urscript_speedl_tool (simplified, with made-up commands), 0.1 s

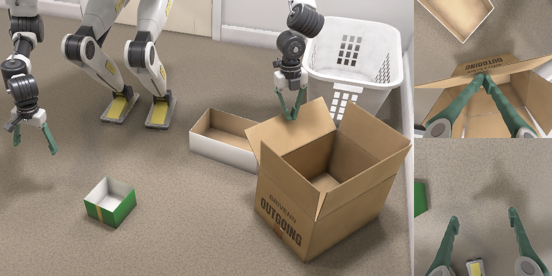R -599 984 1090, -12 99 2, -97 -12 19, 124. L 283 867 1113, 11 98 -15, 98 -8 18, 0. Camera 1176, 0 66 76, 100 0 0

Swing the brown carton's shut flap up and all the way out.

right: speedl(in_tool([0.000, 0.001, 0.000, 0.00, 0.00, 0.00]), a=5)
right: rq_move(0)
left: speedl(in_tool([0.063, -0.032, 0.047, -0.03, -0.23, 0.44]), a=5)
left: rq_move(255)
